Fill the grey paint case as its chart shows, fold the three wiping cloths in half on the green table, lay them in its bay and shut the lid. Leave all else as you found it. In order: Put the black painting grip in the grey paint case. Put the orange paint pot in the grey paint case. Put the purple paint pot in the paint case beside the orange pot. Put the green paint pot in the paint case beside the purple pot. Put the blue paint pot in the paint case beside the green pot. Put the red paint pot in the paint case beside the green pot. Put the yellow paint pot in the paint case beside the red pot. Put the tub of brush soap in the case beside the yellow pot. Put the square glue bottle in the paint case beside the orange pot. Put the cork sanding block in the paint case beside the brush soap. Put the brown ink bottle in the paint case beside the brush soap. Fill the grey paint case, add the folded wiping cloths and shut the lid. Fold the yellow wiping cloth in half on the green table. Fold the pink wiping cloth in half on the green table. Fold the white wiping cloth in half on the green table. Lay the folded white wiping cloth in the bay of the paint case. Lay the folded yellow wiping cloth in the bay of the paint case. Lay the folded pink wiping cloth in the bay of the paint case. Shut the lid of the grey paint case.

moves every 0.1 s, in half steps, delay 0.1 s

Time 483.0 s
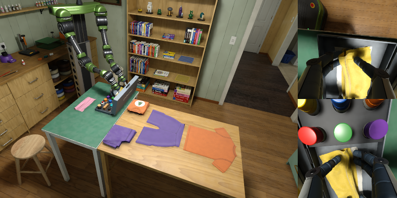C536 R431772620500600500406500533030t500476646i512523646m488523647e344708677 L442772662500600500594500467030t500524646i512477646m488477646e390709747

R483502507 L486500506
R485500508 L486500506
L488500505
R493498505
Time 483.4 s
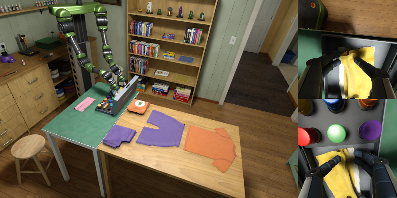C536 R428773621500600500406500533031t500476646i512523646m488523646e342709679 L440773663500600500594500467030t500524646i512477646m488477646e389710748

hold
hold
hold
R501498503499500497500 L498496499499500497500
R502496505498500495500 L496496494497500496500
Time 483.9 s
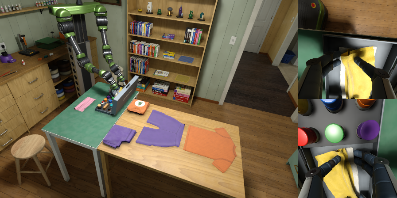C536 R428773622500600500406500533031t500476646i512523646m488523646e342710679 L439773663500600500594500467030t500524646i512477646m488477646e389710749

R504496506497500492500 L495494488496500494500
R504494506496500489500 L494494486497500492500
R508494506496500489500 L496494485496500489500
R511494505496500489500 L499494484
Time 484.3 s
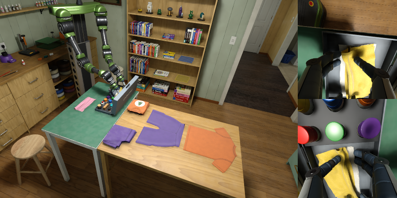C536 R429772622504600498406504533031t500476646i512523646m488523646e340711680 L439772661504600499594496467030t500524646i512477646m488477646e388710748

R513496504497500492500 L505496485497500492500
R516498503 L511496486
R520498501498500495500 L515498487
R521498497 L519498489
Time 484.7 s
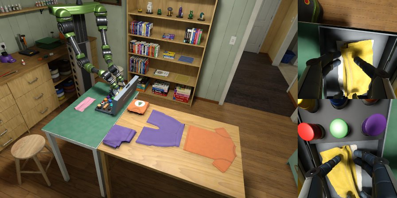C536 R431772622508600497406509533031t500476646i512523646m488523646e339712681 L439772658507600498594492467030t500524646i512477646m488477646e388709747

R521498497 L519500489
R521498497 L520500490
R521500499500500500500 L518500491
R519500498501500503500 L517500493501500503500
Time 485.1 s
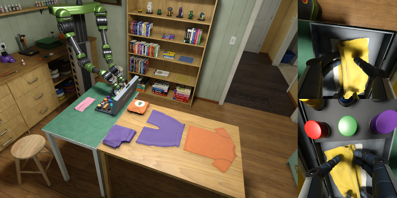C536 R434772622509600497406510533031t500476646i512523646m488523646e342710680 L443772656508600498594492467030t500524646i512477646m488477646e389707744

R516504499503500508500 L513502495501500507500
R514504498504500511500 L511504496502500510500
R512506499505500513500 L510506498504500511500
R509506500505500513500i500499500 L506508501504500511500
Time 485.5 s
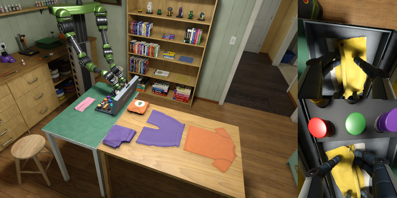C536 R437773621506600498406506533031t500476646i512524646m488523646e346707678 L445773655504600498594495467030t500524646i512477647m488477646e392704741

R504506500504500511500 L504506500503500508500
R502504501503500508500 L502506501501500507500
R499504502502500505500
Rm500499500 L499502502501500503500
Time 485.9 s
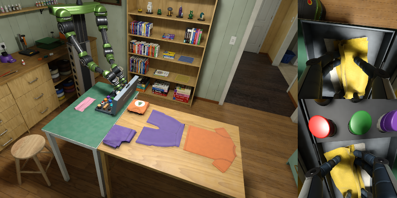C536 R438774621500600500406500533030t500476646i512523646m488523646e350703675 L445774655500600500594500467030t500524646i512477647m488477646e394702739

L499502502
hold
hold
R499500502
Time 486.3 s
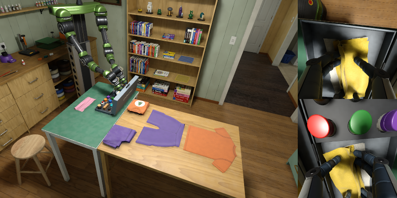C536 R438774621499600501406499533030t500476646i512523646m488523646e351702675 L445774655499600501594501467030t500524646i512477647m488477646e395701738

Ri500500501
hold
Rt500496500i500504501m500505501 Lt500504500i500496500m500496500
R496500503t500485500i500515500m500515501 L496498503t500514499i500487500m500487500
R494500504t500481499i500515499m500520500 L494498504t500519499i500486500m500486500
R491500505t500482499 L491498505
R488500505t500488499i500504499m500505499 L490498506t500504500
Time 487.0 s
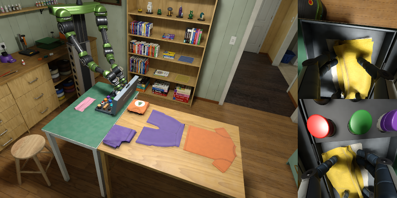C536 R438774621499600501406499533053t500464645i512534647m488535647e351702675 L445775655499600501594501467052t500536645i512467647m488467647e394701738

R488500505i500501500m500499500 L490498506
R488500505t500497500m500497500 L490498506t500497500
R491498505t500500501 L490498506t500498500
R491498505t500503501 L488500505
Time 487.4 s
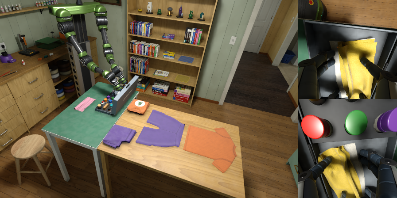C536 R436775621499600501406499533069t500453644i512538647m488539647e349704676 L444775656499600501594501467061t500540645i512463646m488463646e394702739

R488498505t500505501 L488500505
R488500505t500505500 L488500505
Rt500505500
Rt500504500
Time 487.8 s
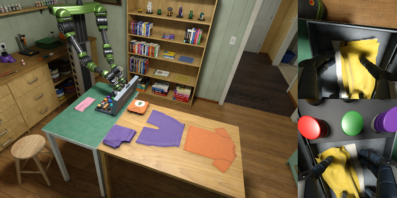C536 R435775622499600501406499533065t500457645i512538647m488539647e348705676 L442775656499600501594501467060t500539645i512462646m488463646e393703740

Rt500504500
hold
Rt500503500
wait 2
R498494504 L499494502t500500501
R498488504 L499488502
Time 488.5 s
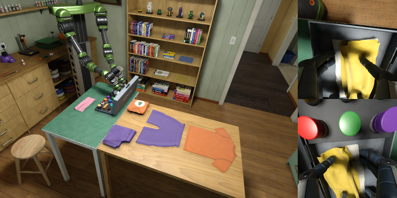C536 R434775622499600501406499533060t500462645i512538647m488539647e348705676 L442775656499600501594501467060t500539645i512462646m488463646e392703740

R501484503 L501484503
R501482503t500499500 L501482503
R501484503 L501486503
hold
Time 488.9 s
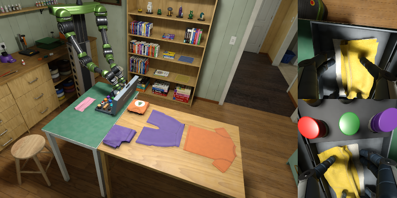C536 R434773622499600501406499533059t500462645i512538647m488539647e347706677 L442773656499600501594501467060t500539646i512462646m488463646e392704741

hold
hold
hold
R503496504t500508500i500492500m500492500 L501496503t500492499i500508500m500508500
R506494505t500512500i500488500m500488500 L502494501t500488499i500512500m500512500
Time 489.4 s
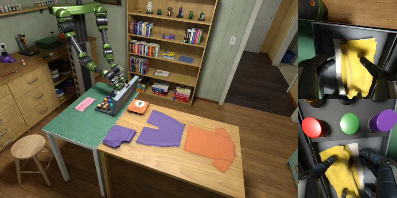C536 R434772622499600501406499533059t500462645i512538647m488538647e347706677 L442772656499600501594501467059t500539646i512463647m488463646e392704741

R510494507t500512500i500488500m500488500 L504492500t500488500i500512500m500512500
R512494508t500501500i500499500m500499500 L507494499t500497500i500502500m500502500
R512496508t500508498i500493499m500493499 L509496500t500488497i500509498m500509498
R513498509498500499500t500503500i500496500m500496500 L509498500498500499500t500497500i500502500m500502500
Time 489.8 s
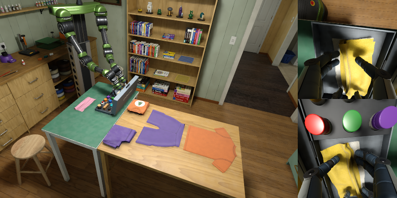C536 R436772623499600501406499533038t500473645i512527647m488528647e348705677 L443771656499600501594501467037t500528646i512473647m488474646e393703740

R513498509t500504500i500495500m500495500 L509498500t500489497i500509498m500509498
R513498509t500505499i500496499m500496499 L507498499499500497500t500501501i500501501m500501501
R513498509t500515495i500488496m500488496 L507498499t500494498i500505499m500505499
R512498508t500502500i500497500m500497500 L507500499t500504502i500498501m500498501
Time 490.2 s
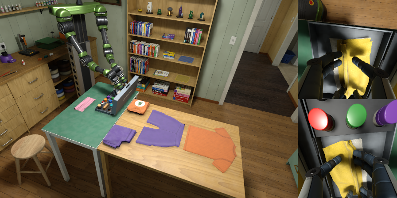C536 R438772624499600500406499533028t500477645i512522646m488523646e350704677 L444771655499600500594501467023t500519644i512480646m488480645e393703740

R512500508t500495502i500503501m500502501 L507502499
R508504506501500498500i500506502m500505502 L506504501i500498501
R507508504 L506506501
R504510502 L504508502
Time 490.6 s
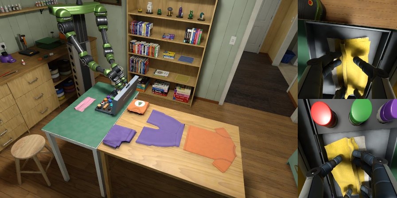C536 R440772625499600500406499533025t500479645i512521646m488520646e351703677 L445772655500600500594500467027t500523645i512478646m488478646e394702739

R504510502 L504510502
R502510501 L502510501
R501508503 L502510501
R499506502 L499508502
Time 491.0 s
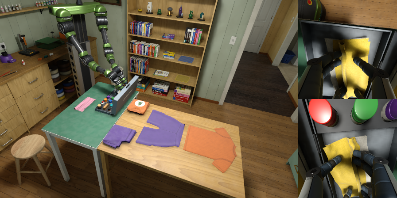C536 R441774625500600501406500533027t500477645i512522646m488521646e352702676 L446774655500600500594500467028t500523646i512478647m488478646e395701738

R499504502 L499506502
R499504502
hold
hold
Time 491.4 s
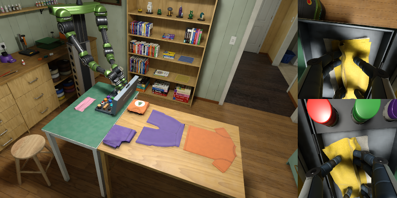C536 R441775624500600500406500533027t500477645i512522646m488521646e353702676 L446775655500600500594500467028t500523646i512478647m488478646e395700738

hold
R496502503t500494501i500505501m500505501 L498502504t500504500i500495500m500496500
R494502504t500484500i500516500m500515500 L496502505t500515500i500485500m500487501
R488502505t500477500i500523500m500522499 L493500505t500522499i500478499m500483500
R488502505t500478499i500522499m500521499 L490500506t500521499i500479499m500484500
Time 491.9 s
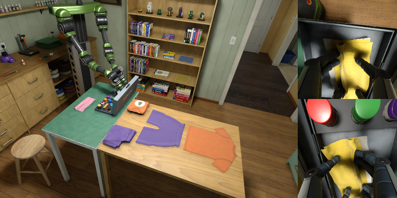C536 R441775625500600500406500533043t500470645i512529646m488529647e352702676 L446775655500600500594500467043t500531646i512470647m488472647e395701738

R488502505t500482499i500517499m500516499 L488502505t500515499i500484499m500487500
R489502504m500510499 L488500505t500501500m500491500
R489500504t500504500i500496500m500497500 L488500505t500494500i500503500m500502500
R489500504t500519499i500483500m500484500 L488500505t500483499i500515500m500512499
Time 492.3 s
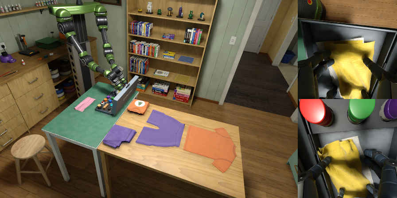C536 R439775625500600500406500533079t500452644i512548646m488548645e351704677 L445775655500600500595500467073t500546645i512452646m488461646e394702739

R491500505t500531495i500474498m500475498 L490500506t500475496i500523498m500520497
R490500506t500501501i500497501m500497501 L490500506t500475494i500523497m500521496
R490498506t500507500i500494500m500493500 L491498505t500485497i500516498m500514498
R490498506t500512499i500490499m500489499 L491498505t500496501i500508500m500507500
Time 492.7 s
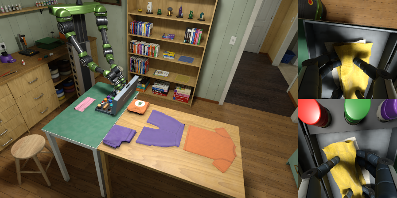C536 R438775625500600500406500533044t500471644i512532646m488532646e350705678 L443775656500600500594500467024t500520641i512476644m488481643e393703740

Rt500512498i500490499m500490499 Lt500501503m500503502
Rt500505500 Lt500503503i500500502m500501502
Rt500500501i500497500m500497500
Rt500499502i500499501m500499501 Lt500502501
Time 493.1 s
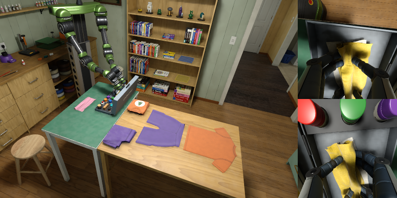C536 R437775626500600500406500533024t500481643i512522645m488522645e348706678 L442775656500600500594500467020t500520644i512480645m488485645e392703740

Rt500498501i500500501 Lm500499501
Lt500502501i500499501
Rt500498501
hold
Rm500501500
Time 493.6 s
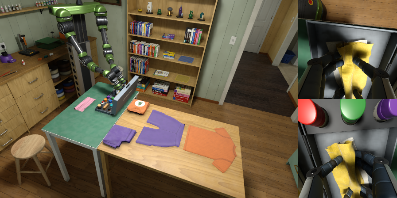C536 R437775626500600500406500533024t500480644i512522646m488522646e348706678 L442775656500600500594500467022t500521644i512480646m488485646e392703740

Rt500498501i500501500
Lt500501501m500499501
R499496502 L499496502
R499492502 L499492502
R499490502t500498501 L499490502
R499490502 L499490502
R499490502 L499490502m500501500
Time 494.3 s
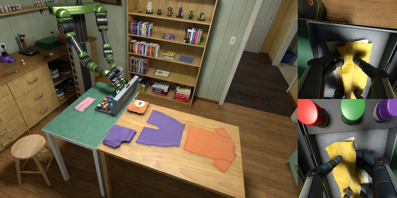C536 R437774626500600500406500533027t500479645i512523646m488523646e348706678 L443774656500600500594500467024t500523645i512480646m488484647e392703740

hold
R501494503 L501494503
R502496501
hold
